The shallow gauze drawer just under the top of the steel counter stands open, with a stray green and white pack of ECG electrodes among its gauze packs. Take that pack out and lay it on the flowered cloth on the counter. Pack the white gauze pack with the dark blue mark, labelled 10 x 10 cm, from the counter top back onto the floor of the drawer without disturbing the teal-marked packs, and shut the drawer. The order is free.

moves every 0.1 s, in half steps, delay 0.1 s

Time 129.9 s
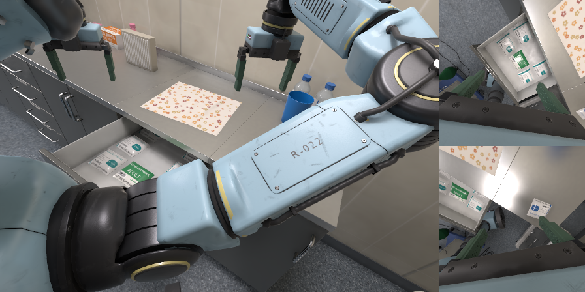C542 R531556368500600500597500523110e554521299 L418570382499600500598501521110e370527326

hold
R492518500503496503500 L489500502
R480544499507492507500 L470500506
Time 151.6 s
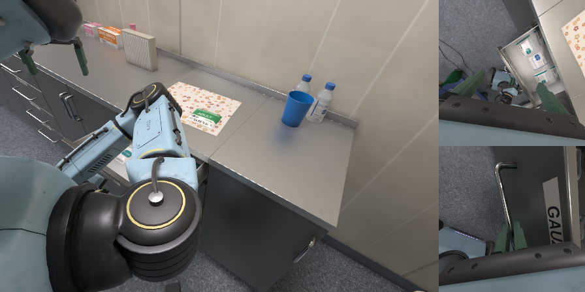C542 R422657353507586550546453575010e475568359 L398570386500600500598501521110e357528325

R558496593e570472509
R557496592e580488505
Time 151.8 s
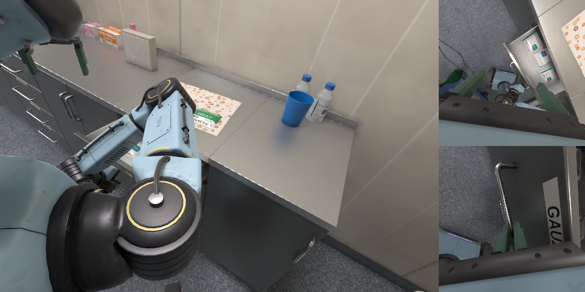C542 R428657363507586550546453575010e483565360 L398570386500600500598501521110e357527325

R555494590500504500500e584504500
R555494590e572500496
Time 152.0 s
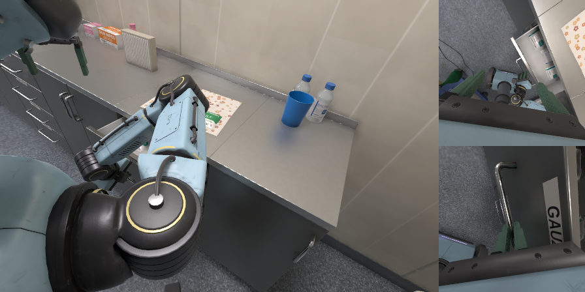C542 R434657373508586550546452575010e492565360 L398570386500600500598501521110e357528325

R553494587e560500494
R543494574e553508492
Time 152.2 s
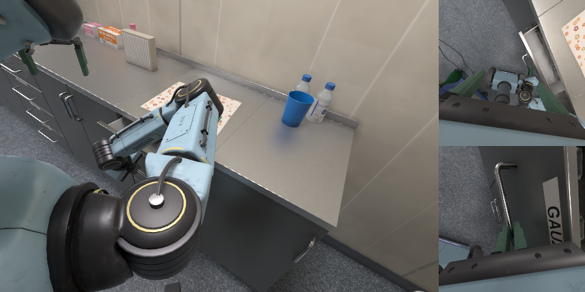C542 R441657383508587549546453575010e499565359 L398570386499600500598501521110e357528325

R534494558
R525494542
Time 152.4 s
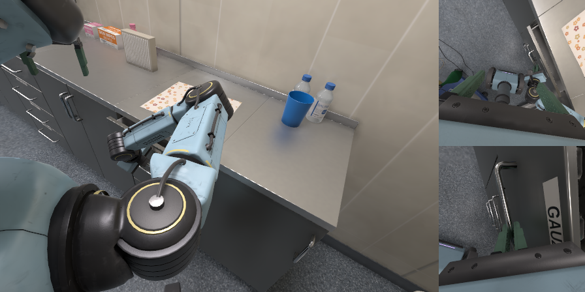C542 R445657390508587549546453575010e504566359 L398570386499600499598501521110e357528325

R514494528
R510494520
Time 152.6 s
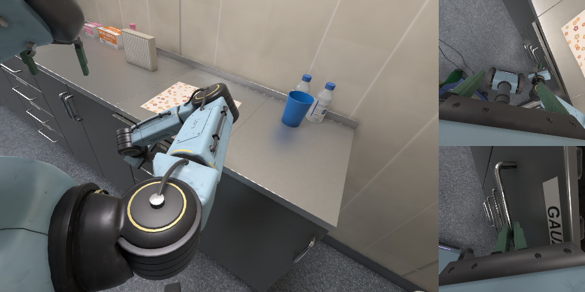C542 R448657394508586550546453575010e505566358 L398570386499600500598501521110e357528325

R509494516
R503494506
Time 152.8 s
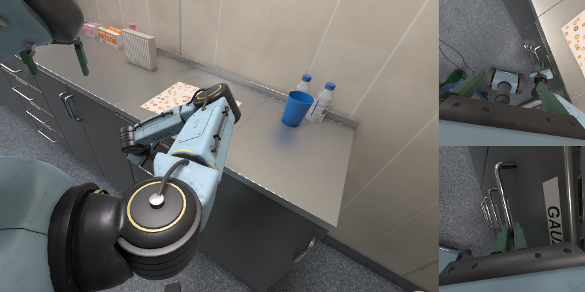C542 R450657397509586550546452575010e506566358 L398570386499600499598501521110e357528325

hold
hold
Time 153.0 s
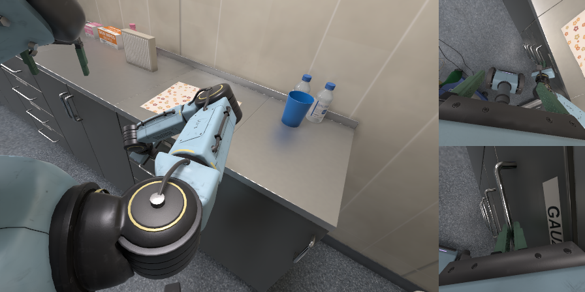C542 R450657398509586550546452575010e506566358 L398570386499600499598501521110e357528325

hold
R495494494501502501520
hold
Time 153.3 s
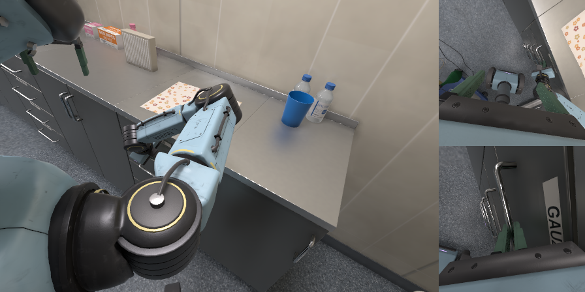C542 R450657398509586550546452575010e506566358 L398570386499600499598501521110e357528325

hold
hold
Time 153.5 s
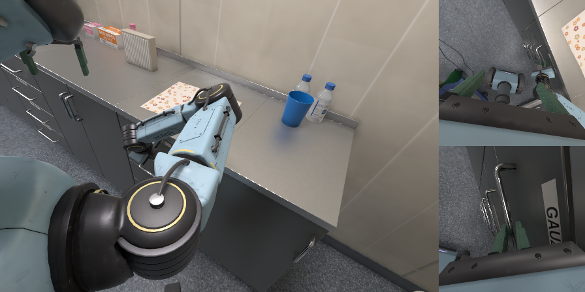C542 R449656397508586551546452574030e506566358 L398570386500600500598501521110e357528325

hold
hold
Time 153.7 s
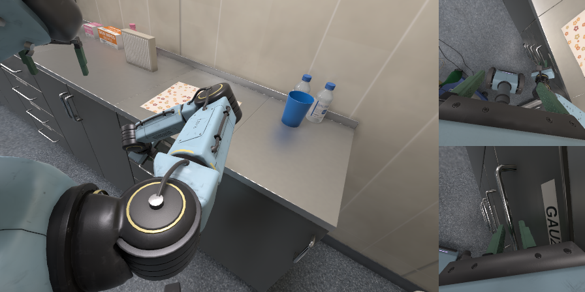C542 R449656397508586551547452574030e506566358 L398570386499600500598501521110e357528325

R499490490
R497468479
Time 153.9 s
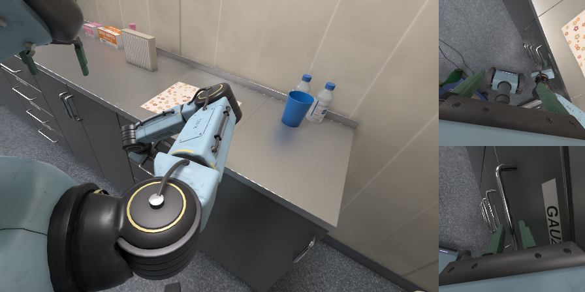C542 R449656397508586551547452574030e506565358 L398570386499600500598501521110e357528325

R492448464500500500510
R484438450e504460499
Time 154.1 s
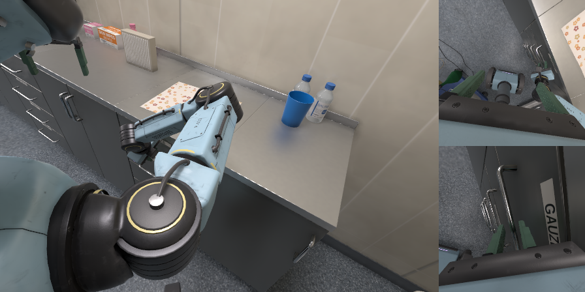C542 R449651394508586551547452574031e508562358 L398570386499600499598501521110e357528325

R475444437500500500540e486464502
R465458429500500500540
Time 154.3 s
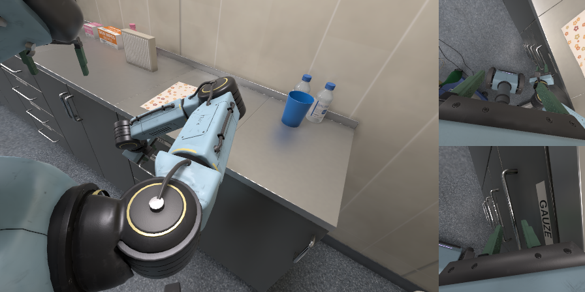C542 R447644388508586551547452574047e507558358 L398570386499600499598501521110e357527325

R463472436500500500540
R471482451499500499540
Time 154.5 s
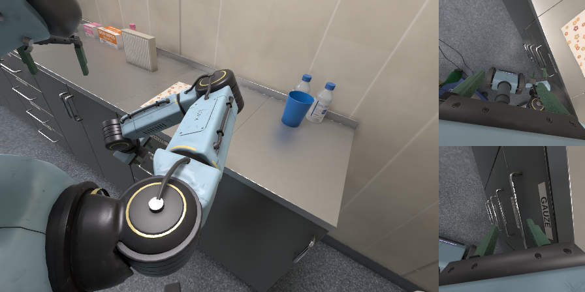C542 R442640380508586551547452574075e503557359 L398570386500600500598501521110e357527325

R480490469499500499527
R491496487
